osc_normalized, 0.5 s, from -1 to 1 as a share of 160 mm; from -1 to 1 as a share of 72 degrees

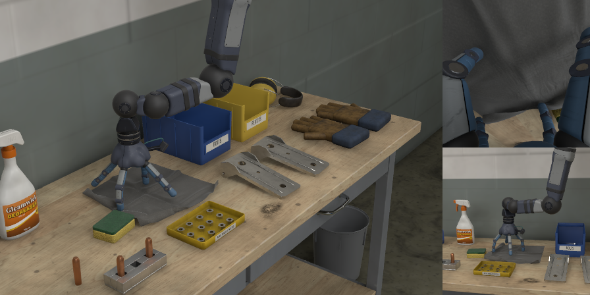R 124 298 916, -4 3 -100, -29 96 4, 142, tips 0 -80 146, 115 0 129, 0 78 146, -114 0 130. Base. Camera -1066 1537 1848, 53 -73 -43, -81 -58 -1

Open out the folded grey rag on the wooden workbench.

[0.008, 0.032, 0.004, 0.000, 0.000, 0.000, -1.00, 0.000, -0.044, -0.004, 0.000, 0.000, 0.000, 0.000, 0.032, 0.002, 0.000, 0.000, 0.000, 0.000, 0.000, 0.000]
